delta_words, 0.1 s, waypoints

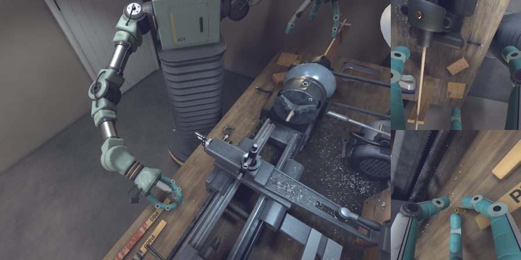R -106 622 207, 78 46 -43, -40 89 22, 22, tips 0 -19 147, 16 9 147, -17 10 147. L 387 318 699, 0 100 0, -99 0 -15, 142, tips 0 82 147, 71 -41 147, -71 -41 147. Camera 1508, -5 78 62, 100 7 0

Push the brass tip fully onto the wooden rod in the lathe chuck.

R right 0 tipleft 1 close 7t500502501i495497498m505497498 L right 0 tipaway 0
